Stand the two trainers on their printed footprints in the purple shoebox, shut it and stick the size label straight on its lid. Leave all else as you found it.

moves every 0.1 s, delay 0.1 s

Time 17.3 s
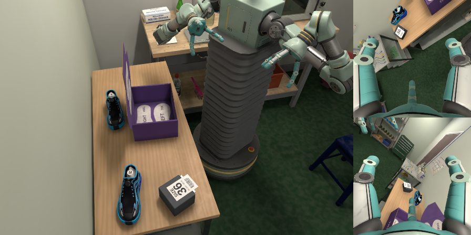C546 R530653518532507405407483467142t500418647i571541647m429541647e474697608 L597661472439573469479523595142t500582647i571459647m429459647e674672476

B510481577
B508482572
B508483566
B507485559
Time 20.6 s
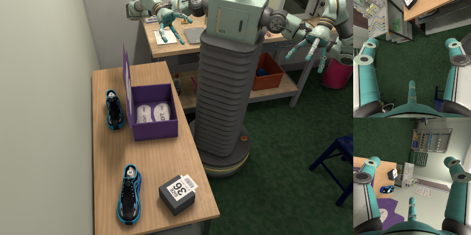C546 R498654535556537426484418446142t500421647i568540646m432540646e436668632 L632661489457573447442523578142t500582647i571459647m429459647e700672523

R465505532496495517500e526422571
R468505529497496515500e529427556
R464505531497495516500e528452544
R457507536497494517500e526474538
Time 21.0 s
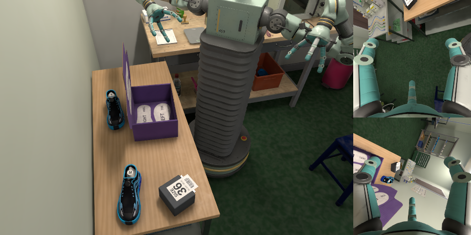C546 R483656547551545427506413450142t500421647i568540646m432540646e446641661 L632661489457573447442523578142t500582647i571459647m429459647e700672523

R451510541497493520500e524486533
R449512543497492521500e519501529
R448514543498491522500e513513523
R449517541499490522500e507520515
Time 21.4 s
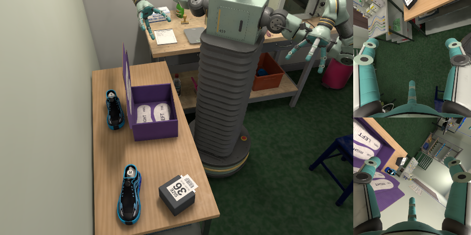C546 R465660561546554429530416455142t500421647i568540646m432540646e454639672 L632661488457573447442523578142t500582647i571459647m429459647e700672523

R448520539500490522500e504517509
R448522536500489523500
R448525532501488523500
R448529528503486524500
